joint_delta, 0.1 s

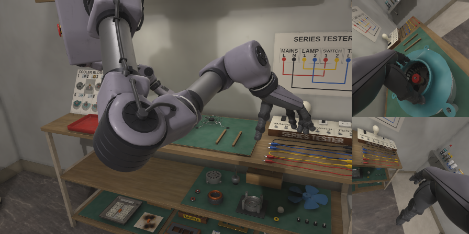R joints -24 56 140 26 -69 42, 380 -360 334, 0 0 -100, 100 0 0, 96, tips 15 -12 123, 26 105 124, 5 106 125, -16 106 122, -40 102 103. L joints -28 49 104 67 -37 -42, 329 442 122, 5 5 -100, -79 62 -1, 96, tips 19 7 124, 27 -111 122, 5 -110 124, -17 -112 118, -41 -107 99. Torso joints 650. Base. Camera -62 -904 667, 28 88 -38, 94 -33 -8

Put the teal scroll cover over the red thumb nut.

Rt500500500i500500500m500500500r500500500l500500500 L508487488501494485492t501468500i499515504m500519502r500500500l500500500 B500500500
